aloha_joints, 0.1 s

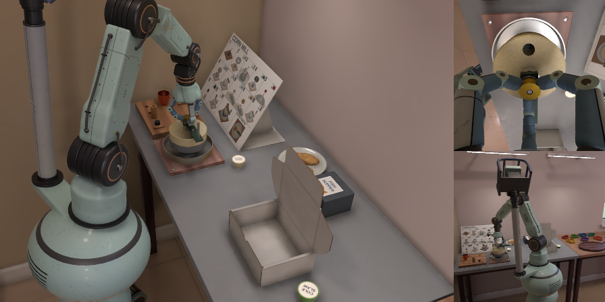R joints -22 15 114 -5 44 76, 396 157 143, 1 -1 -100, 63 -77 1, 23, tips 0 -20 132, 17 10 132, -17 9 132. Torso joints 292. Base. Camera -474 -962 1082, 55 58 -60, 74 -67 3
[-0.383, 0.267, 1.983, -0.082, 0.777, 1.323, 0.16, 0.000, -0.020, 0.132, 0.017, 0.010, 0.132, -0.017, 0.009, 0.132, 0.292, 0.000, 0.000, 0.000]

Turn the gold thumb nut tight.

[-0.383, 0.272, 1.975, -0.076, 0.779, 1.833, 0.06, 0.000, -0.014, 0.128, 0.008, 0.004, 0.126, -0.006, 0.004, 0.125, 0.292, 0.000, 0.000, 0.000]
